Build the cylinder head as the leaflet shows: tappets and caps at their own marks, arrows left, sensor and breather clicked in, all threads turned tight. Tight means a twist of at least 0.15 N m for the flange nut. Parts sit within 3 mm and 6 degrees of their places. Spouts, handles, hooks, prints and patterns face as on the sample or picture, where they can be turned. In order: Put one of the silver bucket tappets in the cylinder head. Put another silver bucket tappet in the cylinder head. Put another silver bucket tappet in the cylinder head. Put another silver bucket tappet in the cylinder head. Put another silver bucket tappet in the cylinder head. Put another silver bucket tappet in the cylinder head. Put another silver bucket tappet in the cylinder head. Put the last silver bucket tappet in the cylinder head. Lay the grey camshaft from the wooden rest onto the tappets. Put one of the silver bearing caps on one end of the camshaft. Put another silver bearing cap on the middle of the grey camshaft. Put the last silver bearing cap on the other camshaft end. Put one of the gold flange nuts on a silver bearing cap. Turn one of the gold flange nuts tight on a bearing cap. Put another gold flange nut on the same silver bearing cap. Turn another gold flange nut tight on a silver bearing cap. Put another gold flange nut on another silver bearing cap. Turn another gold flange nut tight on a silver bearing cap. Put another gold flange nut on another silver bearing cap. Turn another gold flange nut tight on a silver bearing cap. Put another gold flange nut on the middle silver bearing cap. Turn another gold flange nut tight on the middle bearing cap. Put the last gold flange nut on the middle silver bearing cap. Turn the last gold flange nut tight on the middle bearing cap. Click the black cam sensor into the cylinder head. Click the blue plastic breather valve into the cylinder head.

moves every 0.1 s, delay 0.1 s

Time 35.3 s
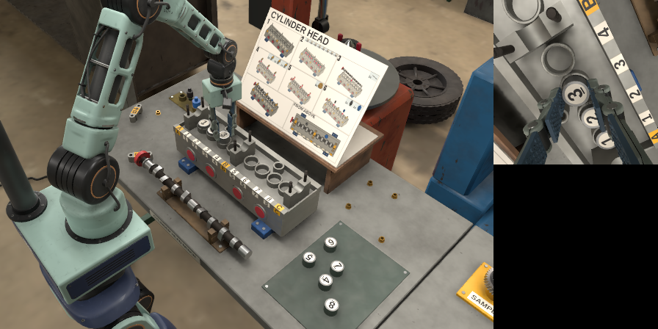C546 R481742517499600500412499453034e444612466

R500505500
R500503500
hold
hold
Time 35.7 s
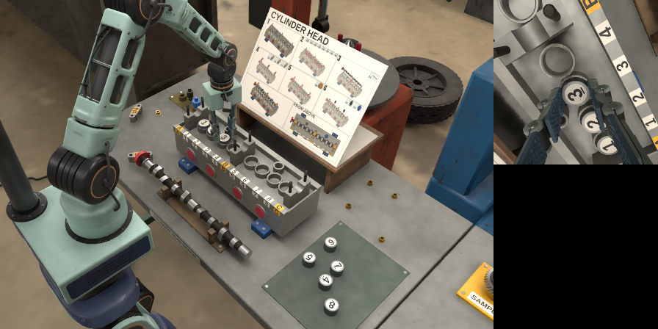C546 R481745517499600500412499453034e445613467

hold
R500500500500500500510
hold
hold
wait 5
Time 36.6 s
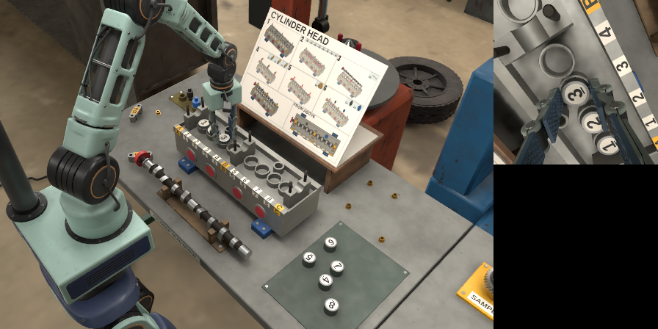C546 R481745517499600500412499453043e445613467

R500496499
R501490499
R503478496500501500500
R505465492500502500500
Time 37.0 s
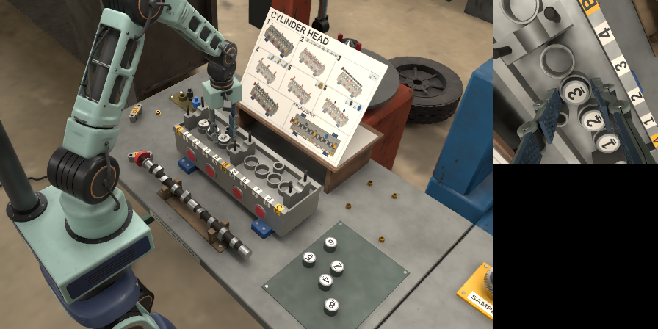C546 R481743517499600500412499453044e444612466

R510459485500504500500
R516461476500507500500
R521471467500509500500
R525484461500511500500
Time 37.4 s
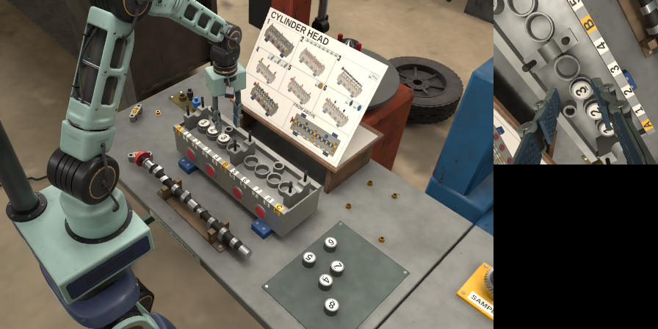C546 R485727510500600500409500458044e441605455

R528493457499512500500
R530498455499512500500
R531499454500512500500
R530500454500513500500
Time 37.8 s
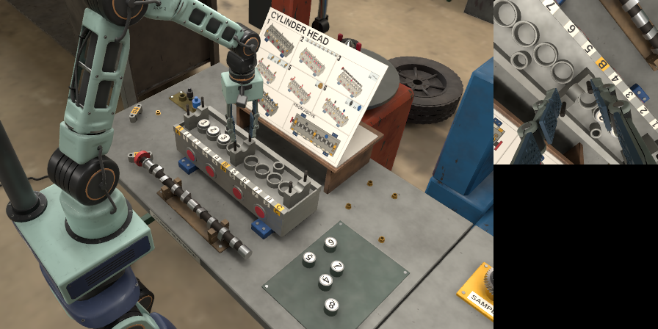C546 R497722492500600500403500474044e442602447

R530500454499513500500e508500493
R530500454499513500500e509501494
R530500454500513500500e512502493
R531501453500513500500
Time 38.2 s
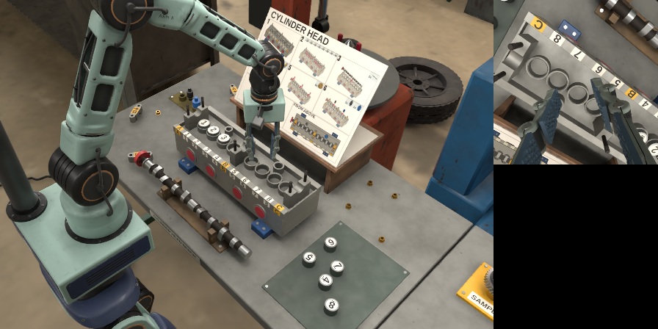C546 R510722473499600500400499493044e446601442

R531503454499512500500
R530507455499512500500
R528514457499512499500
R526524460500511499500
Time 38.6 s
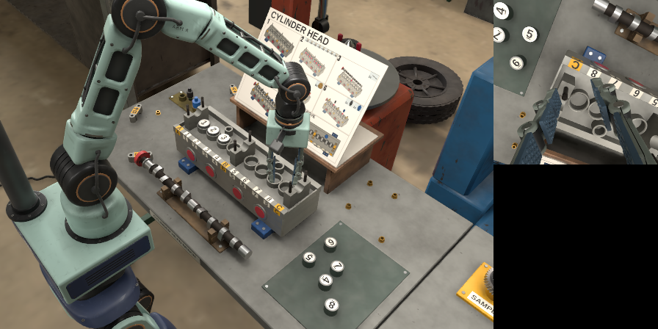C546 R522723456499600501400499510044e454604440

R524531463500510499500
R523535465500509500500
R522536466499509499500
R522537466499510499500
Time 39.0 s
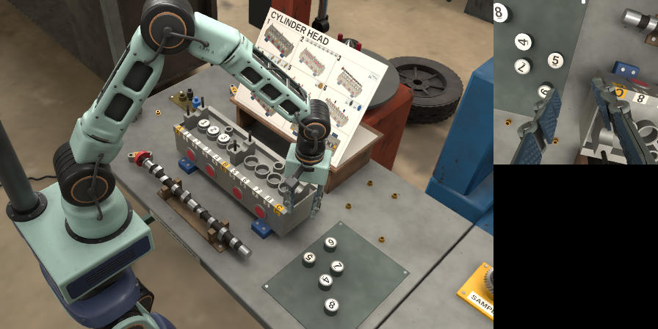C546 R533734439499600501403499526044e467611438

R522536467500510499500
R522536466500509499500
R520535468500508499500e529529491
R517533475500507499500e524528492
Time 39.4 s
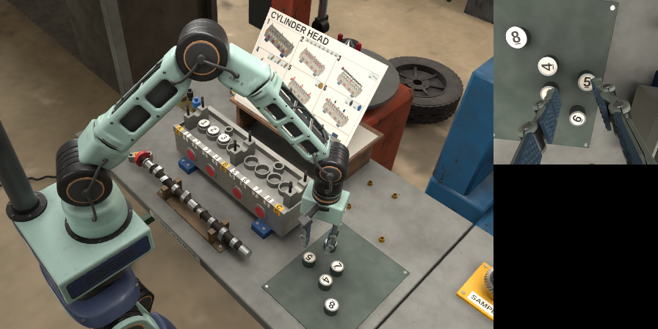C546 R544752422499600501409499541044e482622434

R512527482500505499500
R507518489500503499500
R503510495
R501504499
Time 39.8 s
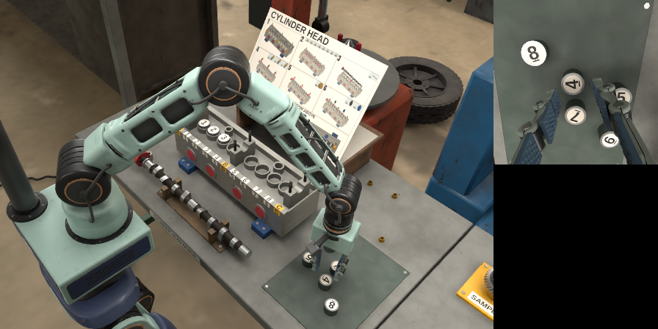C546 R550763414499600501412499548044e490632430

hold
hold
R500503500500501500500
R501507500
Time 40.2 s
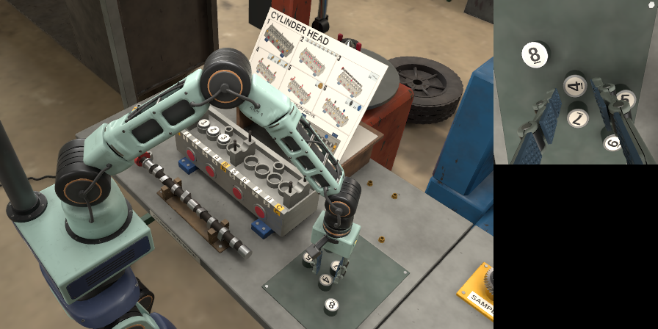C546 R550765414500600501413499549044e491633430

R501511500500501500500
R500512500500501500500
R500511500
R500509500
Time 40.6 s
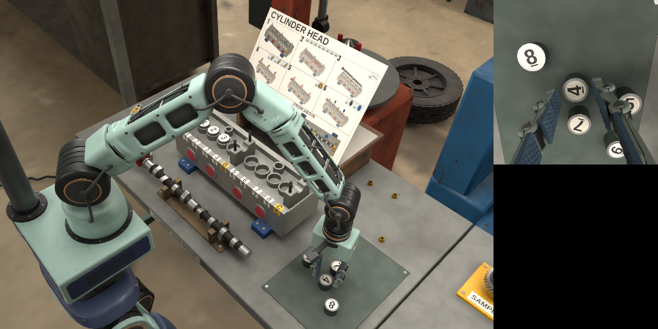C546 R551769413500600501413499550044e492636430

R500506500
R500503500
hold
hold
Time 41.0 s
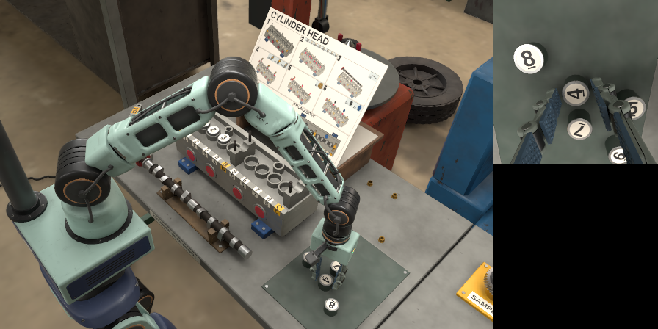C546 R551771413500600501413499550044e494637430

R500500500500500500460
R500500500500500500460
R500500500500500500460
R500500500500500500463
hold
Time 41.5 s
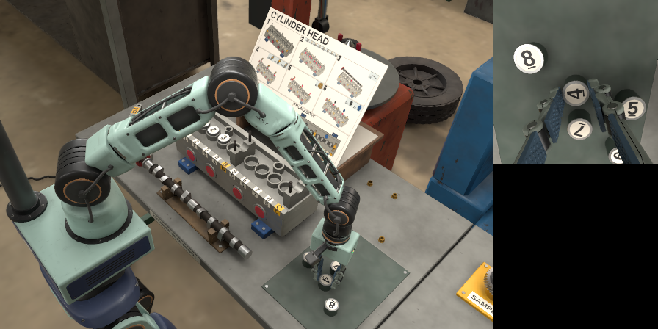C546 R551771413500600501413499550034e494637430

hold
hold
hold
R500496500
R499491500
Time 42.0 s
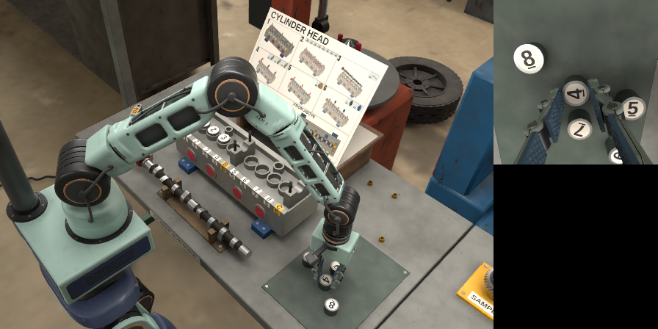C546 R551771413500600501413499550034e494637430

R499482501
R498474504500499500500
R495466509499496500500
R490462515499493501500
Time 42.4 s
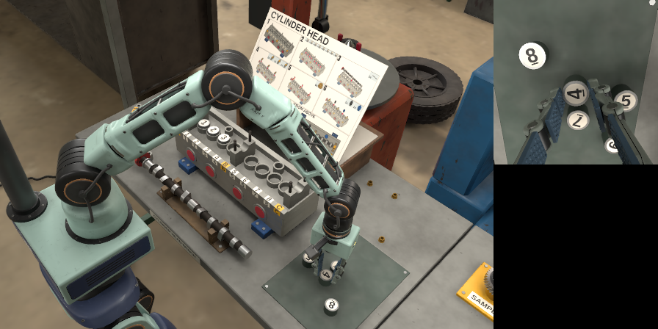C546 R550764414500600501413500550034e490632430

R486459523500491501500
R482460527500489501500
R481461530500487500500
R481461531500487500500e469474510
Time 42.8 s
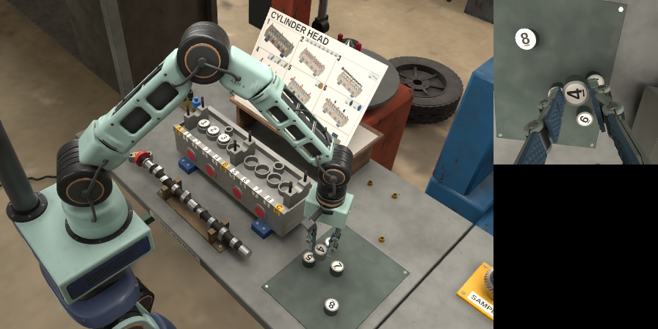C546 R544747423500600500407500538034e479620434

R481461531500487501500e469476509
R481462531500487501500e469479505
R480463532500486501500
R479464533501486501500
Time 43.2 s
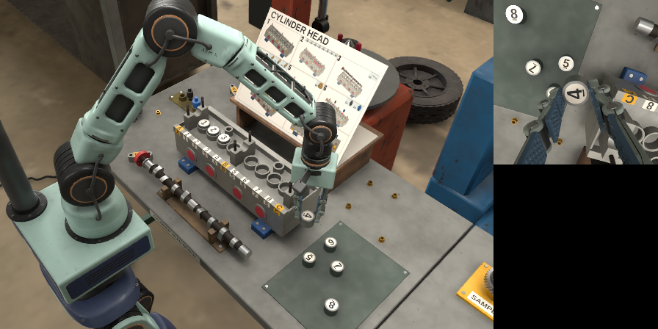C546 R536731436500600500402500519034e465609437

R478471536501485501500
R476480539500483500500
R474489542500482500500
R473496543500482501500
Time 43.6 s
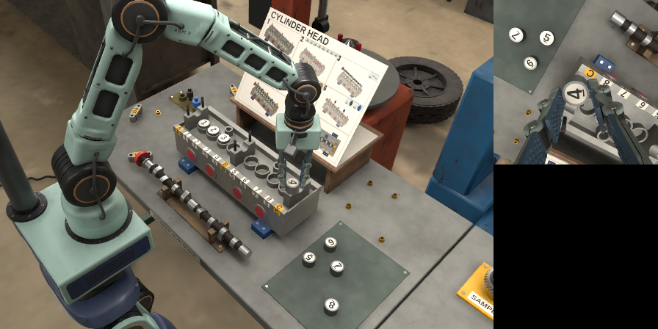C546 R526718451500600500400500495034e453602437

R473499543500482501500
R473500543500482500500
R473499544501482500500
R473500543501482501500
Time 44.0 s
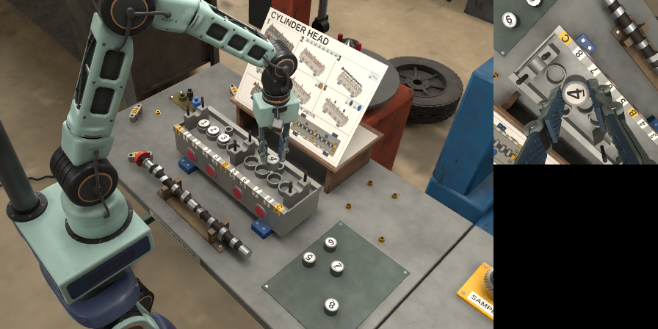C546 R514717470500600500405500468034e447601439

R473500543500481501500
R472500544500481500500
R473500544501482500500
R473501543501482500500
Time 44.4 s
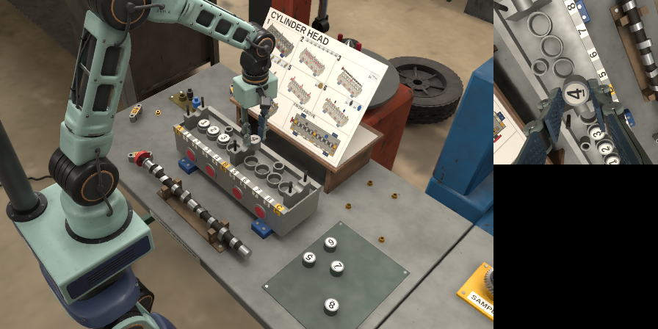C546 R503717486499600499416499446034e444601443

R476504538501484500500
R479509534501486500500
R485519524500490501500e503508519
R491529514500494501500
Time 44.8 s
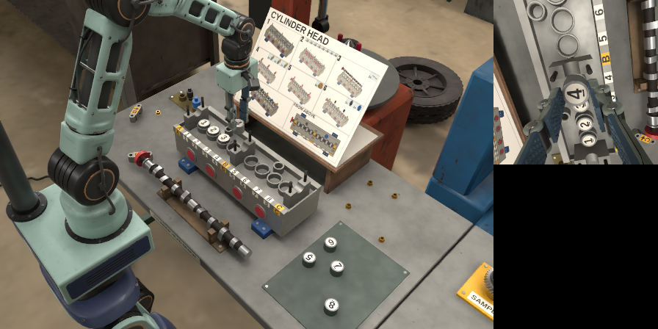C546 R491719505500600500434500425034e443603449

R496535507501497500500
R498535502
R500525500
R500515500
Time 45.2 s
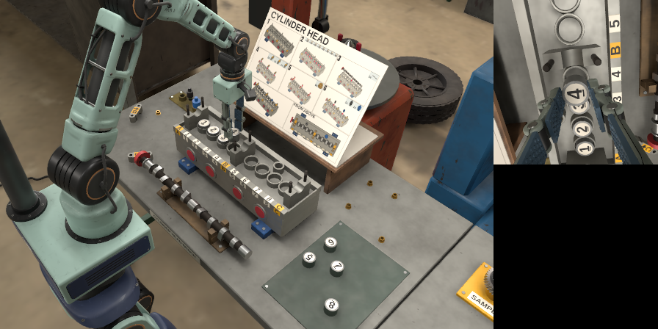C546 R489733509499600500438499421034e447607457

R500506500
hold
hold
R500502500
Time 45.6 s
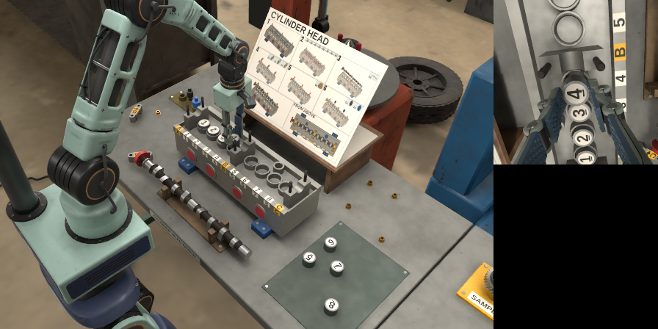C546 R489737509499600500438500421034e448609458

R500505500
R500507500
R500508500
R500508500
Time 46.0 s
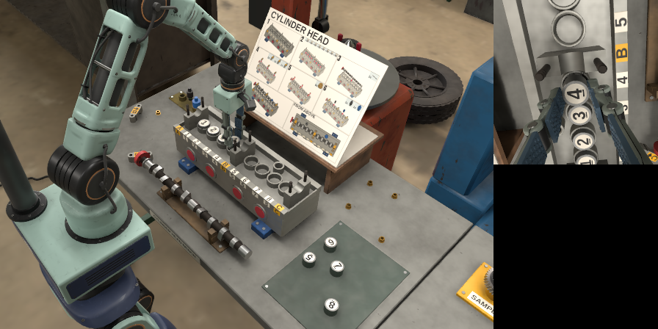C546 R489740509499600500438500421034e449610459

R500509499
R500508500
R500507500
R500505500
